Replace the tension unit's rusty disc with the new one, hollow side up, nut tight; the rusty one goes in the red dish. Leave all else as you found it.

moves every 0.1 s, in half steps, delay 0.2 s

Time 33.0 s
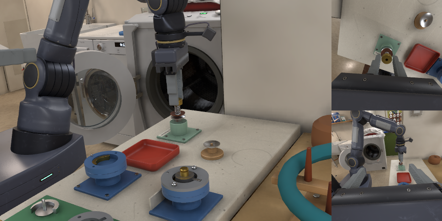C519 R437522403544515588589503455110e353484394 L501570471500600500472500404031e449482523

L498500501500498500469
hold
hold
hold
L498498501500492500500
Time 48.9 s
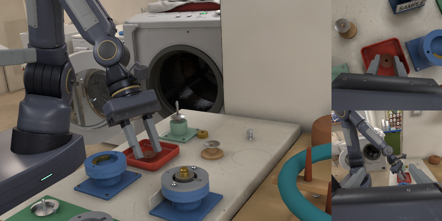C519 R437522402544515588589503455110e353484394 L485588440528586457417500445034e430477497

L499498503500500500512
hold
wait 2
L498496501
L498480501
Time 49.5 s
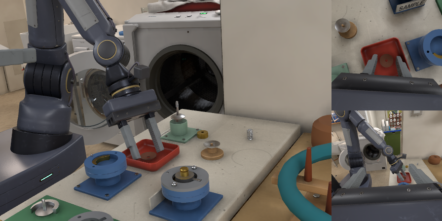C519 R437522402544515588589503455110e353484394 L485588440528586457417500445046e430477497

L501460502
L507434501500498500500
L521418502500494500500
L547422501500490500500
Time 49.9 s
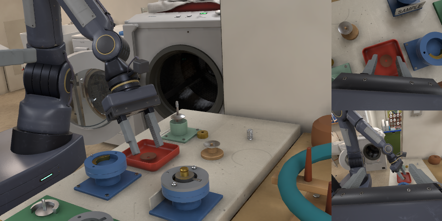C519 R437522402544515589589503455110e353484394 L485582440528586457417500444046e422476499

L575436501500488500500
L596462502500486500500
L606488502499486498500
L597524502499488498500
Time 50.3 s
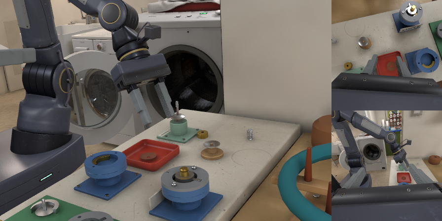C519 R437522402544515588589503455110e353484394 L498566439531586460421500438046e421477493

L578550502499490498500
L547558503499492498500
L519552502500494500500
L503528503
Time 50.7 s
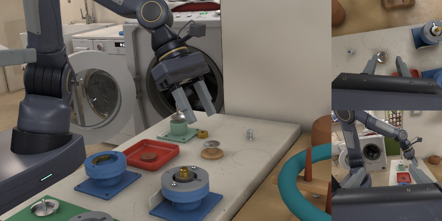C519 R437522402544515588589503455110e353484394 L518573439535586463427500432046e435482484

L499510503
hold
L498498501
hold
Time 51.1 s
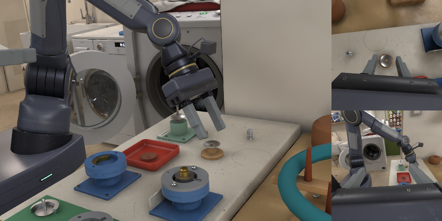C519 R437522403544515588589503455110e353484394 L519579440536586463428500430046e437483483

hold
L498498501
hold
L498498501
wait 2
L501520502
L501540502
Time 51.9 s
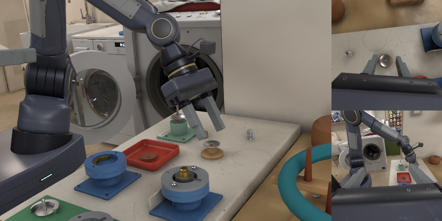C519 R437522402544515588589503455110e353484394 L519579439536586463428500430046e436483483

L502532504
hold
hold
hold
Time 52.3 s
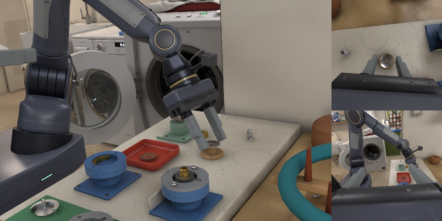C519 R437522402544515588589503455110e353484394 L519585439536586463428500430046e440485482

L498500501500500500460
L498500501500500500460
L498498501499500498460
hold
L499498503500500500465
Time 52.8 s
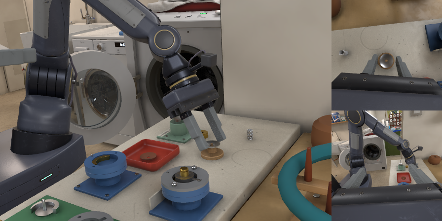C519 R437522402544515588589503455110e353484394 L519585439536586463428500430035e440485482

hold
hold
L500488500
L499474503
L491442515500496500500
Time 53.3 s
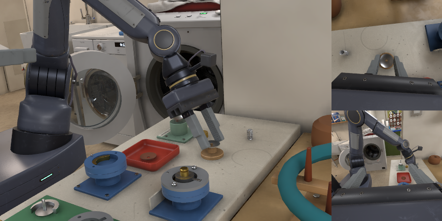C519 R437522402544515588589503455110e353484394 L519584439536586463428500430034e440485482

L483414530500492500500
L468418559500488500500
L454440587500486500500
L446464604500486500500
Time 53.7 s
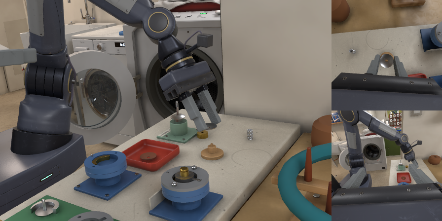C519 R437522402544515589589503455110e353484394 L516570444538586465431500427034e428479488

L443490607501486502500
L454512587501488502500
L469524558
L485518529
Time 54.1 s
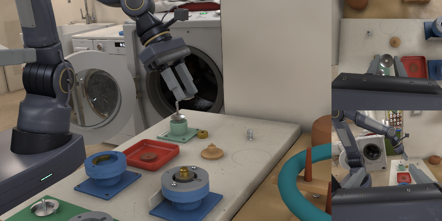C519 R437522403544515589589503455110e353484394 L505564465541585468439500421034e415475504

L493506510500498500500
L497500503
hold
hold
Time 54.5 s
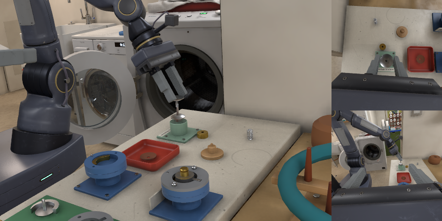C519 R437522402544515589589503455110e353484394 L502567470542586469441500419034e414475505

hold
L498502501
L499504503
L499508503
L499516503
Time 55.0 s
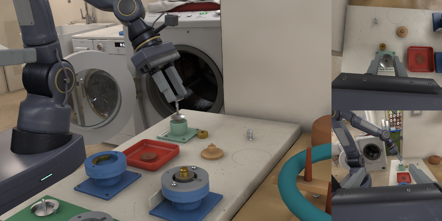C519 R437522403544515588589503455110e353484394 L502568470542586469441500419034e414475505

L499532503
L498542501
L498532501
L499516503
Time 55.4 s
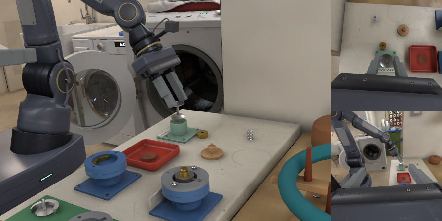C519 R437522403544515588589503455110e353484394 L502573471542586470441500419034e420475506

hold
hold
L498498501
hold
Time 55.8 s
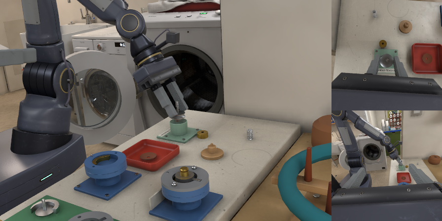C519 R437522403544515588589503455110e353484394 L502577471542586469441500419034e422475507

L498498501500500500510
L498498501500500500508
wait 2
L499496503
L499480503e487498506
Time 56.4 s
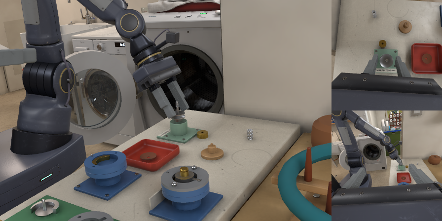C519 R437522403544515588589503455110e353484394 L502577470542586470441500419044e421475507

L502460499
L515438495
L535428490
L566448481500498500500
